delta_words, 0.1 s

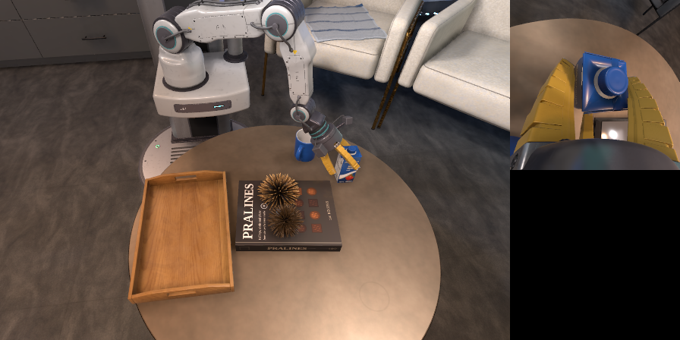R 295 756 686, 65 71 -28, 28 -56 -78, 79. Camera 1258, -1 75 66, 100 1 0

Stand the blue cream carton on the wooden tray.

R right 0 tipaway 0 close 21
